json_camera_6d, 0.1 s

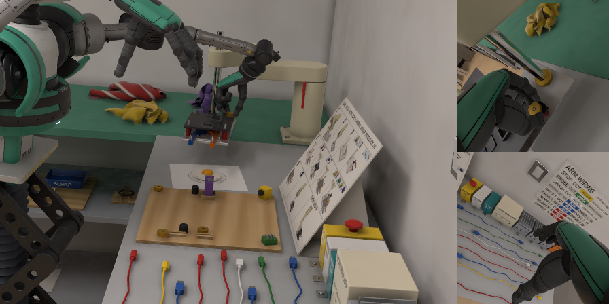R -113 -123 1195, -7 95 31, 99 9 -4, 96, tips 15 -12 123, 21 106 124, 4 106 125, -13 107 122, -28 104 102. L 8 -123 2270, -7 95 31, 84 22 -49, 18, tips 17 -31 124, 23 -62 124, 6 -65 125, -10 -40 63, -21 -39 57. Base. Camera 713, 8 -95 -31
{"right": {"position": [-0.113, -0.123, 1.195], "rotation": [0.067, -0.303, 0.951, 0.995, 0.092, -0.041], "gripper": 0.096, "thumb": [0.015, -0.012, 0.123], "index": [0.021, 0.106, 0.124], "middle": [0.004, 0.106, 0.125], "ring": [-0.013, 0.107, 0.122], "little": [-0.028, 0.104, 0.102]}, "left": {"position": [0.008, -0.123, 2.270], "rotation": [0.535, -0.225, 0.814, 0.842, 0.221, -0.492], "gripper": 0.018, "thumb": [0.017, -0.031, 0.124], "index": [0.023, -0.062, 0.124], "middle": [0.006, -0.065, 0.125], "ring": [-0.010, -0.040, 0.063], "little": [-0.021, -0.039, 0.057]}, "base": [0.000, 0.000, 0.000]}

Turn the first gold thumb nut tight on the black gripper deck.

{"right": {"position": [-0.114, -0.124, 1.195], "rotation": [0.067, -0.302, 0.951, 0.995, 0.091, -0.042], "gripper": 0.096, "thumb": [0.015, -0.012, 0.123], "index": [0.021, 0.106, 0.124], "middle": [0.004, 0.106, 0.125], "ring": [-0.013, 0.107, 0.122], "little": [-0.028, 0.104, 0.102]}, "left": {"position": [0.006, -0.123, 2.270], "rotation": [0.821, -0.118, 0.558, 0.566, 0.289, -0.772], "gripper": 0.000, "thumb": [0.016, -0.044, 0.120], "index": [0.023, -0.059, 0.123], "middle": [0.006, -0.059, 0.122], "ring": [-0.010, -0.040, 0.060], "little": [-0.020, -0.039, 0.055]}, "base": [0.000, 0.000, 0.000]}
